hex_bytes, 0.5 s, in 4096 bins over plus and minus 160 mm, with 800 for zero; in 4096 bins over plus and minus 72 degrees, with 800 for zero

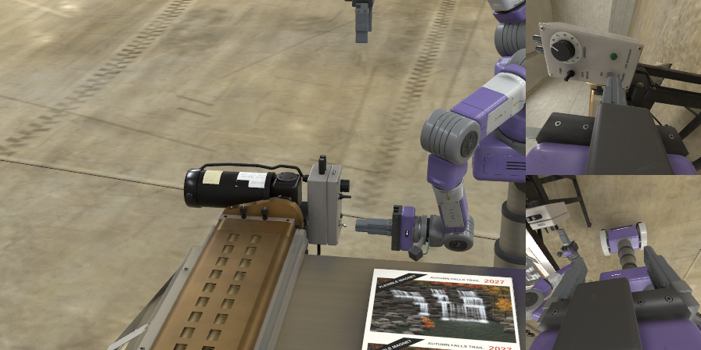R 226 562 2053, 0 100 0, 20 0 98, 94. L 194 950 1779, -98 0 20, 0 100 0, 0. Camera 1864, -2 42 91, 100 4 0

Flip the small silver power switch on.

8008008008008008000007C18DF916800800800FFF
